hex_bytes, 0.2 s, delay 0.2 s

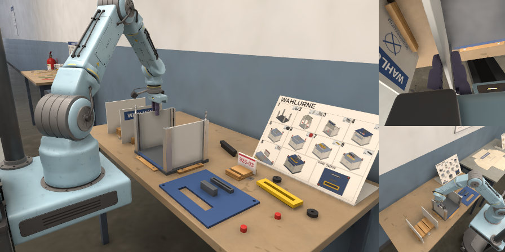R -153 319 1192, 0 100 0, 60 0 -80, 14. Camera 1297, 0 31 95, 100 -1 0

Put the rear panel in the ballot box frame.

7F074D7358108637FEB1C
